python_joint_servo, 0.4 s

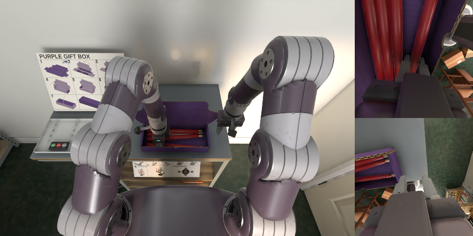R joints 3 32 1 123 1 23 -4, 403 -204 116, 0 1 -100, 0 -100 -1, 40. L joints -18 46 11 109 4 19 -77, 386 79 17, -10 1 -99, -99 1 11, 22. Torso joints 706. Base. Head 0 55. Camera 16 -1 771, 57 0 -82, 0 -100 0
right.servo_j([0.049, 0.564, 0.026, 2.151, 0.024, 0.396, -0.074])
right.gripper.move(0.040)
left.servo_j([-0.309, 0.809, 0.188, 1.908, 0.078, 0.336, -1.349])
left.gripper.move(0.022)
torso.move(0.706)
base.move(0.000, 0.000, 0.000)
head.move(0.001, 0.961)

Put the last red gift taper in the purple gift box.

right.servo_j([0.048, 0.562, 0.026, 2.154, 0.024, 0.395, -0.073])
right.gripper.move(0.041)
left.servo_j([-0.271, 0.688, 0.151, 1.955, 0.059, 0.439, -1.337])
left.gripper.move(0.028)
head.move(0.001, 0.962)
